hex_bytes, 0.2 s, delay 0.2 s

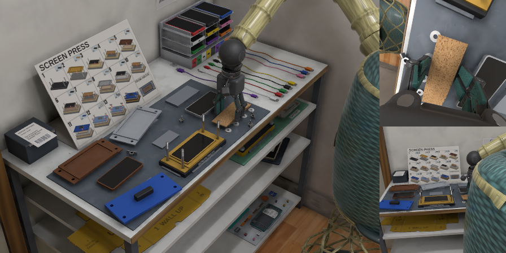R 134 1071 1544, 0 100 0, -83 0 56, 68. Base. Camera 1107, 0 59 81, 100 0 0

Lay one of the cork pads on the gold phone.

7FC8017FE800800800D85800800800
